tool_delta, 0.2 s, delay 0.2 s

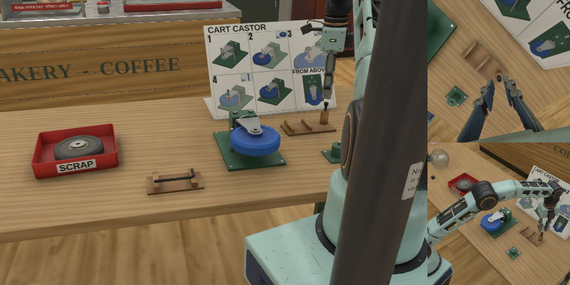R 327 393 1054, 1 100 -1, 33 1 94, 24. Base. Camera 509, -1 47 88, 100 1 0

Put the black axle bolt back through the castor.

R501502518499500501496 B500500500
